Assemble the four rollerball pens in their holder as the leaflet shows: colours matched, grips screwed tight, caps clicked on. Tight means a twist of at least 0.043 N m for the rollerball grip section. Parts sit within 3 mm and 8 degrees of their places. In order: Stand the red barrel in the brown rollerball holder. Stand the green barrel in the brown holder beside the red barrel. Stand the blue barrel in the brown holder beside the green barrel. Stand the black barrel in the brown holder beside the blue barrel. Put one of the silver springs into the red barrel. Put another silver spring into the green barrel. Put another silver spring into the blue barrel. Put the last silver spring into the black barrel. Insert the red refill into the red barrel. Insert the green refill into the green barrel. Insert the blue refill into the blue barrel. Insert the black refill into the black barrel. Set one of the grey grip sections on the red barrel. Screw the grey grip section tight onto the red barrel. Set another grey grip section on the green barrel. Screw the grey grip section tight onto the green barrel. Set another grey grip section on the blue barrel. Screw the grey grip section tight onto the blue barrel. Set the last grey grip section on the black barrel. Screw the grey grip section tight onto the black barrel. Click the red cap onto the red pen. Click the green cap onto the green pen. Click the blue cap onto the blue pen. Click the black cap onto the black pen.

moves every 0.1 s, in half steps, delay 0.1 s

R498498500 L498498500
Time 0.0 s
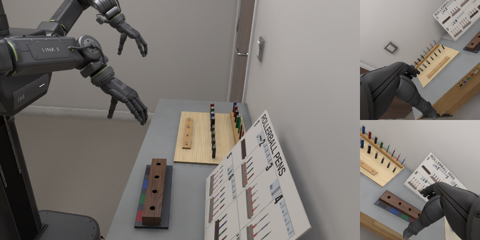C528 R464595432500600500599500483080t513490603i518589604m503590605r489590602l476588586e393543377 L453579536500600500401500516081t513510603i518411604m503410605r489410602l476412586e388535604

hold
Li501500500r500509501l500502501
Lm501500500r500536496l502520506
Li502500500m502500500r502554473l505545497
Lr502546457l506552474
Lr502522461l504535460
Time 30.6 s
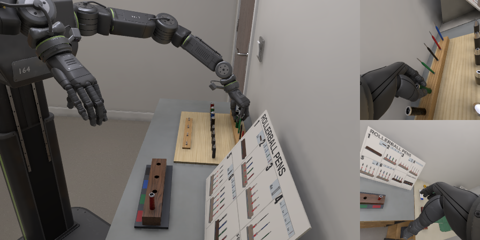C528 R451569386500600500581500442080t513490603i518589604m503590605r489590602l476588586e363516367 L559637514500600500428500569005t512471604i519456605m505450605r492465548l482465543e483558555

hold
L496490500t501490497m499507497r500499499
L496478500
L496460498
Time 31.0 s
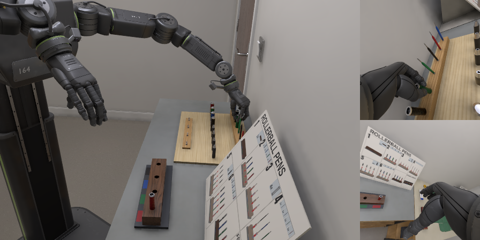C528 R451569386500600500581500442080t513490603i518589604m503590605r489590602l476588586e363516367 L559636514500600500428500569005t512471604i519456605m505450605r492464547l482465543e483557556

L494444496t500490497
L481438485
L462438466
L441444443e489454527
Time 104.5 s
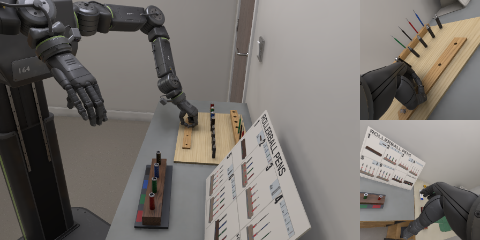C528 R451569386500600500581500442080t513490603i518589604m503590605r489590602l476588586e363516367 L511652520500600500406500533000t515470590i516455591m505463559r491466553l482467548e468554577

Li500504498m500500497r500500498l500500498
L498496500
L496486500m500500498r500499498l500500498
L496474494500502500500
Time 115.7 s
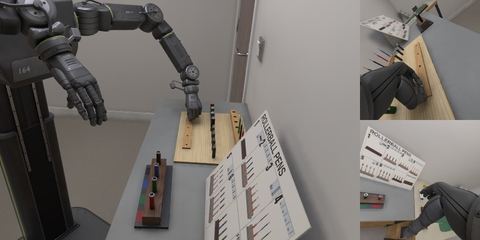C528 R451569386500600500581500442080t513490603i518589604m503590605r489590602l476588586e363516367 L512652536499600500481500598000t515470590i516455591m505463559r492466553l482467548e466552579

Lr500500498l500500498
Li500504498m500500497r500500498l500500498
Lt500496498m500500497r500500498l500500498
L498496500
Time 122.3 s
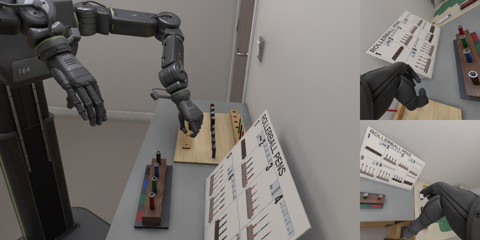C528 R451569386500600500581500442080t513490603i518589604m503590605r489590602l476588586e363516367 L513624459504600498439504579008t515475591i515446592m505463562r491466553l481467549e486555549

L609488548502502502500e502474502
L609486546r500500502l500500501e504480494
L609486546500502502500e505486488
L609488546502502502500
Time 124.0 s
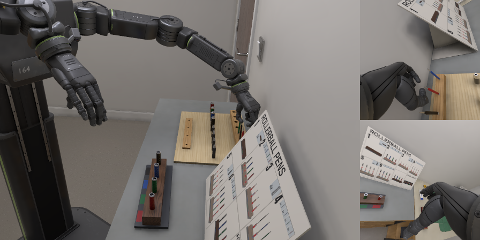C528 R451569386500600500581500442080t513490603i518589604m503590605r489590602l476588586e363516367 L558625478500600500441500581008t515475591i515446592m505463562r492467556l482468550e488557539

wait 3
L496496498
hold
hold
L496498500
hold
hold
L498512500
L500526500
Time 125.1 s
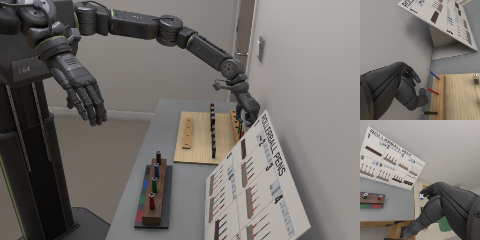C528 R451569386500600500581500442080t513490603i518589604m503590605r489590602l476588586e363516367 L558625478500600500441500581008t515475591i515446592m505463562r492467556l482468550e488557539

L500544500
L498552500
L496548502
L496534500500500498500
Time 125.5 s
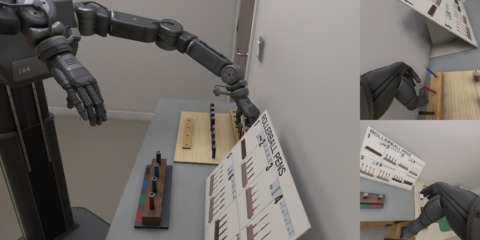C528 R451569386500600500581500442080t513490603i518589604m503590605r489590602l476588586e363516367 L558633478499600500441500581008t515475591i515446592m505463562r492467556l482468550e488563536

hold
L496506500
hold
hold
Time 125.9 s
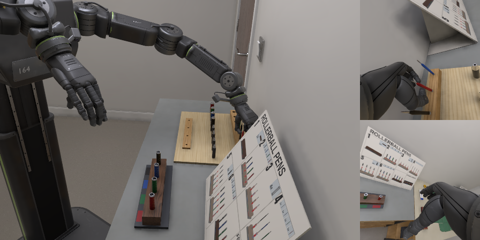C528 R451569386500600500581500442080t513490603i518589604m503590605r489590602l476588586e363516367 L558636478500600500441500581008t515475591i515446592m505463562r492467556l482468550e488564535

hold
L498498498
L500496498t500498500i501504500
Lt500496500i501506500
hold
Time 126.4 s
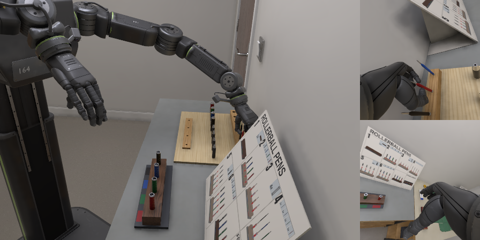C528 R451569386500600500581500442080t513490603i518589604m503590605r489590602l476588586e363516367 L558636477500600500441500581005t515473591i515449592m505463562r492467556l482468550e488564534

Li500506500
Li501506500
Lt500498500i501506499
Lt500497500
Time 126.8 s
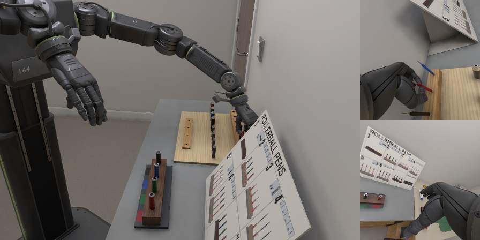C528 R451569386500600500581500442080t513490603i518589604m503590605r489590602l476588586e363516367 L558636477500600500441500581000t515471591i516455593m505463562r492467556l482468550e488564534

Lt500499498i500502498r500500499
Lt500496497i500504497m500500498r500500498l501499499
Lt501494496i501506496m500500497r500500497l501499498
hold
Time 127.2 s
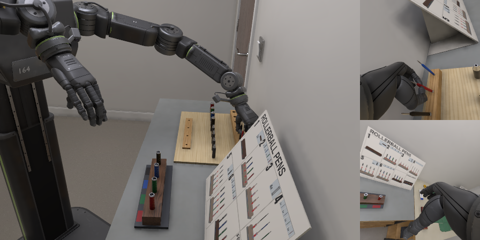C528 R451569386500600500581500442080t513490603i518589604m503590605r489590602l476588586e363516367 L558636477500600500441500581000t515470590i516456591m505463560r492466554l482467549e488564534

Lt501493497i501506497m500500497r500500497l501500498
L496498500m500500497l500500498
Lt501495498r500500498
Lt501497499i501503498m500500497r500500498l500500498
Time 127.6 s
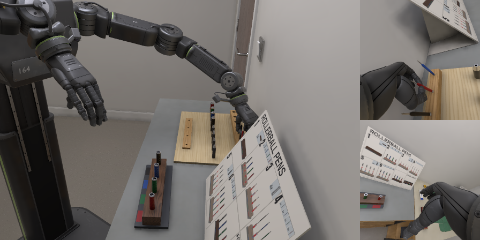C528 R451569386500600500581500442080t513490603i518589604m503590605r489590602l476588586e363516367 L558636477500600500441500581000t515470590i516456592m505463557r492467551l482467546e488564534

Lt500498499i500503499
L498496500r500499499l500499499
L498484500
L496470498m500500501
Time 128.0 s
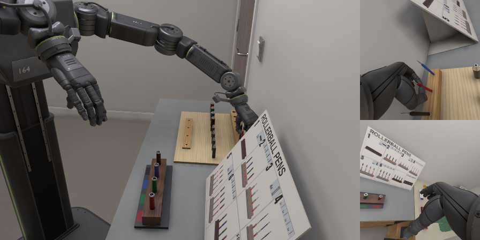C528 R451569386500600500581500442080t513490603i518589604m503590605r489590602l476588586e363516367 L558636477500600500441500581000t515471590i516456592m505463555r492466550l482466545e488564535

L494454498e505468512
L488446493
L473446475500498500500t501496499i501503498r500499500
L454456454500496500500i501504498r500499499
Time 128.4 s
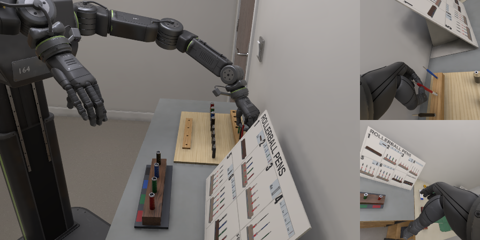C528 R451569386500600500581500442080t513490603i518589604m503590605r489590602l476588586e363516367 L557628476500600500441500581000t515471590i516456592m506463556r492466550l482466545e489558538

L435466435500494500500t501495498i501504497m500500499l500500499
L422474420500494500500t501495498i501505497m500499498r500499498
L415478412500494502500t501494497i501506496l500500498e507462478
L413478410500494502500t501493497m500499498l500499499
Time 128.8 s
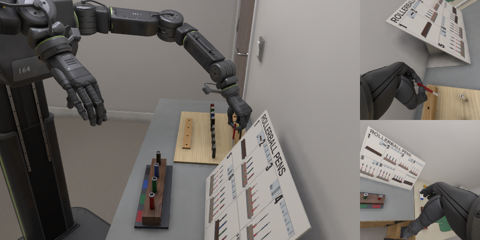C528 R451569386500600500581500442080t513490603i518589604m503590605r489590602l476588586e363516367 L545623463501600500438500579000t515470590i516456592m506462554r492464548l482466544e489551538

L413478410500492502500r500499499
L413478410500492500500i501507496
L413478410500492500500
L413478410498494500500e505492446
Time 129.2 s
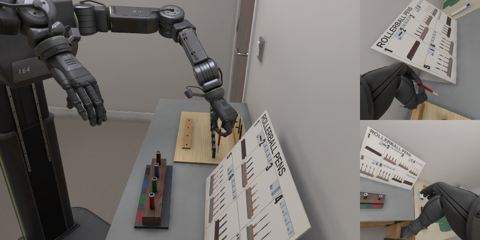C528 R451569386500600500581500442080t513490603i518589604m503590605r489590602l476588586e363516367 L530619447500600501435500576000t515470590i516456592m506462553r492463547l481465543e491547531

L413480410498494502500e505490434
L413480410500494502500
L413480412500494500500
L413478412500494500500
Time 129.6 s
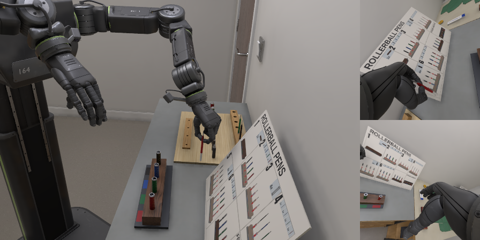C528 R451569386500600500581500442080t513490603i518589604m503590605r489590602l476588586e363516367 L515616431500600500432500573000t515470590i516456592m506462553r492463547l481465543e491546520

L413480412500492500500
L413480412500492500500e485498409
L415480412500494500500e481496405
L415478412498494500500e475494405
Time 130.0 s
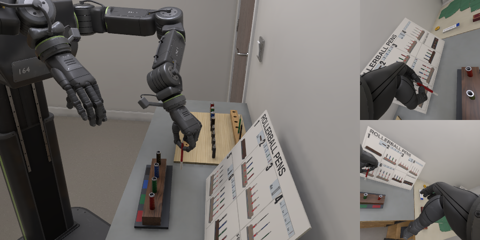C528 R451569386500600500581500442080t513490603i518589604m503590605r489590602l476588586e363516367 L500612415500600501428500570000t515470590i516456592m506462553r492463547l481465543e489545505

L420480418498494500500
L426484426498494500500i501506497l500500499
L439496441500496500500
L454508454500496500500t500494497
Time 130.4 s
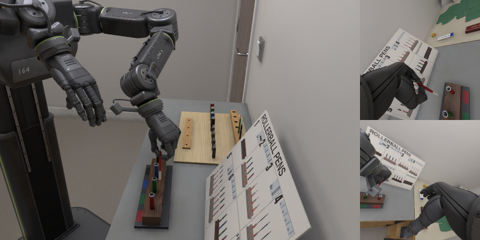C528 R451569386500600500581500442080t513490603i518589604m503590605r489590602l476588586e363516367 L486610402500600500426500567000t515470590i516456592m506462553r492463547l481465543e484546490

L473516473t500495498i501505497
L487518489t500497499i501503498r500501500l501500501
Lm500501501r500501501l501501502
L498506504m500501502r500501502
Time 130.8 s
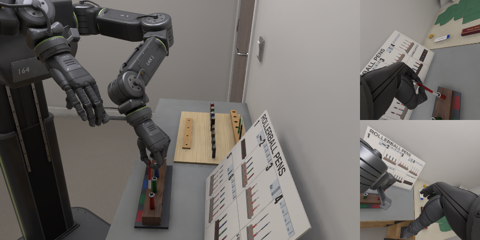C528 R451569386500600500581500442080t513490603i518589604m503590605r489590602l476588586e363516367 L483613398499600500425499566000t515470590i516456592m506462553r492464548l482465543e481548486

L500502504l500501502
hold
hold
hold
hold
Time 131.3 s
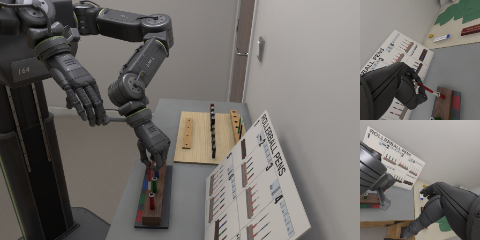C528 R451569386500600500581500442080t513490603i518589604m503590605r489590602l476588586e363516367 L483613398500600500425500567000t515470590i516456592m506463555r492465549l482466545e481548486

hold
L500498504
hold
L500498504
L500498504
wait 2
L502508502500500498500
L506516500498500498500e495506490
L506522500
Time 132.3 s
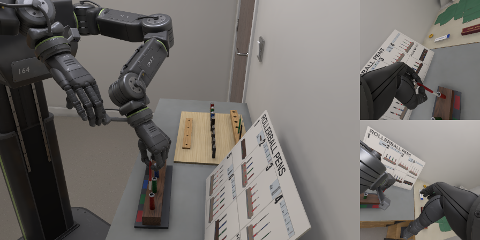C528 R451569386500600500581500442080t513490603i518589604m503590605r489590602l476588586e363516367 L484614398500600500425500567000t515470590i516456592m506463555r492465549l482466545e481549486

L504524502496500498500
L498532504496500496500
L496542506496498494500
L494550506494500494500
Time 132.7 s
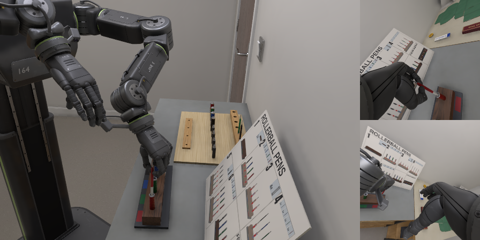C528 R451569386500600500581500442080t513490603i518589604m503590605r489590602l476588586e363516367 L484619398502600498425502567000t515470590i516456592m506463555r492465549l482466545e481552485

L496552506494500496500
L496544506494500496500
L498532506
L498518504
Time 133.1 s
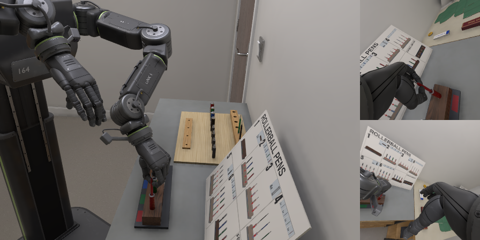C528 R451569386500600500581500442080t513490603i518589604m503590605r489590602l476588586e363516367 L484628398504600495425506566000t515470590i516456592m506463555r492465549l482466545e480558486

hold
hold
hold
L498496502t501498499i500503499m500500501
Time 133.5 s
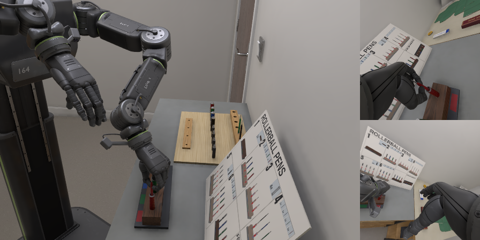C528 R451569386500600500581500442080t513490603i518589604m503590605r489590602l476588586e363516367 L484630398505600495425507566000t515470590i516456592m506463555r492465549l482466545e480558485

Lt500499500i500501500
L500494504t500501500i500499500m500500499
L500492504t500501500m500500499
L500482504t500502499i500498499e502484498
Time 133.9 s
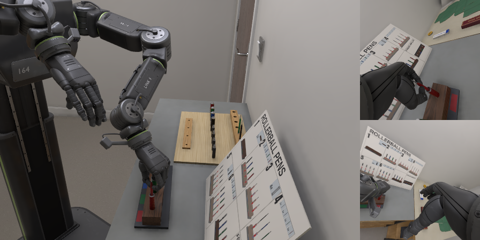C528 R451569386500600500581500442080t513490603i518589604m503590605r489590602l476588586e363516367 L484629398504600495425507566000t515471591i516455593m506463555r492465549l482466545e480558486

L498468502t500503500i500497500
L498448502t500506500i500493500m500500501r500500501l500500501
L500434506t500505500i499493500m500500504r500502503
L511436519500496500500t500501500m500500505r500501504l500500502
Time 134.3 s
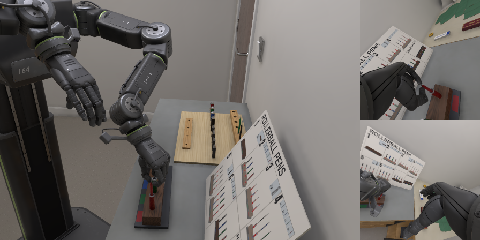C528 R451569386500600500581500442080t513490603i518589604m503590605r489590602l476588586e363516367 L484623398505600494425507566006t515475590i516450592m506463555r492465550l482466545e482553487

L524448535500490500500m500500505r500501504l500500502
L539470558500484502500m500500504r500500503e522474545
L554488579502480502500l500500501
L565500595502478502500l501501503
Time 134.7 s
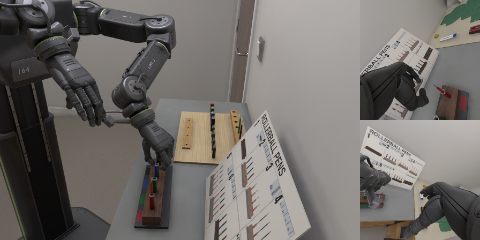C528 R451569386500600500581500442080t513490603i518589604m503590605r489590602l476588586e363516367 L489615405505600495421507561008t515475590i515446592m506463561r492466554l481466547e486548494

L569502601502476502500r500500501
L572504604502474502500e522494583
L572504604502474502500e516494579
L572504604502474502500e514492579
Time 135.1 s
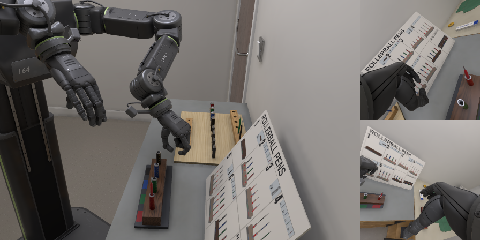C528 R451569386500600500581500442080t513490603i518589604m503590605r489590602l476588586e363516367 L501616422504600496413506549008t515475590i515446592m506463562r492466555l482467550e490547509

L571502602500476502500
L572506604502476502500
L572502604502476502500
L572504604502474502500e498496570
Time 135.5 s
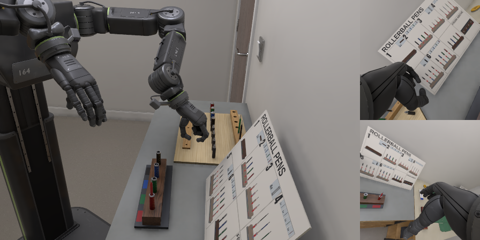C528 R451569386500600500581500442080t513490603i518589604m503590605r489590602l476588586e363517367 L514616440503600497406504535008t515475590i515446592m506463562r492466555l482467550e491547524

L569504603502474502500e495494564
L569504603502474500500e493498558
L569504603502474500500e491502559
L571504602500476502500e491502553
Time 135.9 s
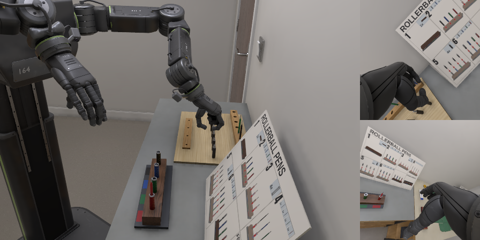C528 R451569386500600500581500442080t513490603i518589604m503590605r489590602l476588586e363516367 L527617459503600498402503520008t515475590i515446592m506463562r492466555l482467550e490547536

L571502602500476502500e489500551
L572502604502476502500e488498547
L570502605502474500500
L569502603502474500500
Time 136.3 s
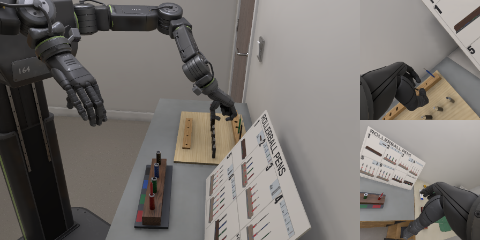C528 R451569386500600500581500442080t513490603i518589604m503590605r489590602l476588586e363516367 L540618477501600499400501505008t515475590i515446592m506463562r492466555l482467550e488547545

L569502601502474500500
L567504595502476502500
L559506587502478502500e498502506
L548514570500482500500
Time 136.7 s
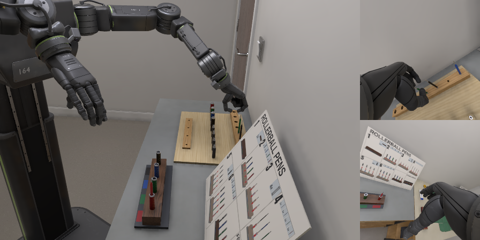C528 R451569386500600500581500442080t513490603i518589604m503590605r489590602l476588586e363516367 L553619494500600500400500490008t515475590i515446592m506463562r492466555l482467550e486548549

L535522552500486498500
L518524529500490498500
L507522514
L500512502
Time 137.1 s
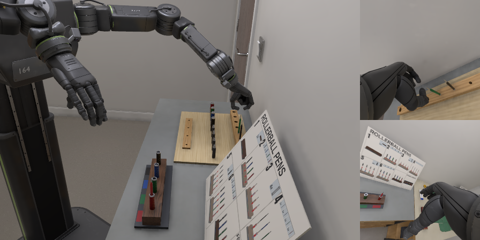C528 R451569386500600500581500442080t513490603i518589604m503590605r489590602l476588586e363516367 L559623503500600500402500482008t515475590i515446592m506463562r492466555l482467550e486549549

L498506500
hold
L496500500
hold
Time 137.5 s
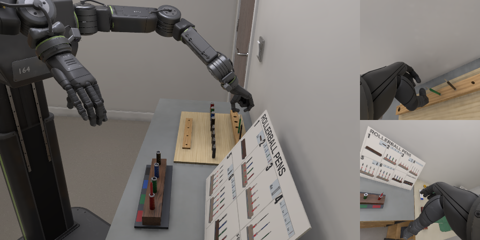C528 R451569386500600500581500442080t513490603i518589604m503590605r489590602l476588586e363516367 L559625503500600500402500481008t515475590i515446592m506463562r492466555l482467550e486550549

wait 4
L496496498
hold
L496496498
L496498498
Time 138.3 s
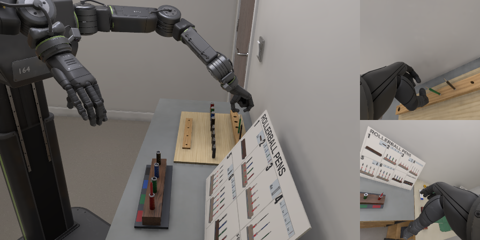C528 R451569386500600500581500442080t513490603i518589604m503590605r489590602l476588586e363516367 L559624502500600500402500481008t515475590i515446592m506463562r492466555l482467550e486550549

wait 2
L498512498
L498526496
L498544496
L498552498
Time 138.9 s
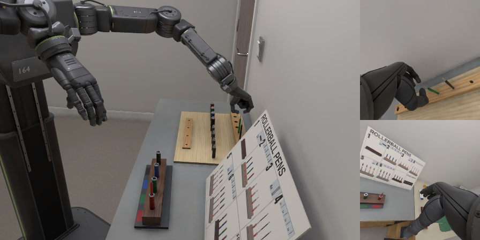C528 R451569386500600500581500442080t513490603i518589604m503590605r489590602l476588586e363516367 L559627502500600500402500481008t515475590i515446592m506463562r492466555l482467550e487552547

L498548500
L496536500500500500500
L496518500
hold
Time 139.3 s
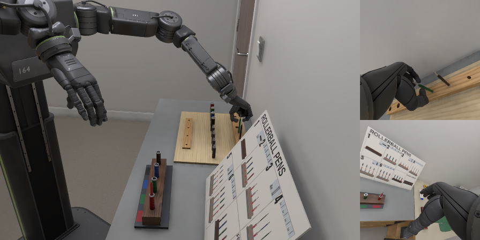C528 R451569386500600500581500442080t513490603i518589604m503590605r489590602l476588586e363516367 L559636502500600500402500481008t515475590i515446592m506463562r492466555l482467550e487555544

hold
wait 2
L498498498t500498500i500503500
Lt499496500i500506500
hold
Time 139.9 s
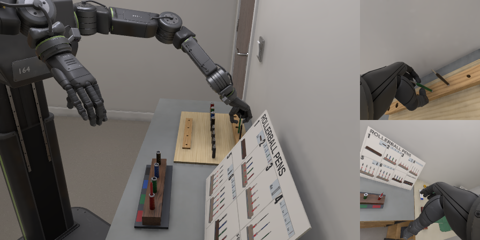C528 R451569386500600500581500442080t513490603i518589604m503590605r489590602l476588586e363516367 L559636502500600500402500481005t515474590i515449592m506463562r492466555l482467550e487555544

Lt500497500i501506499
Li501506499
Lt501498500
Lt500501500i500501500
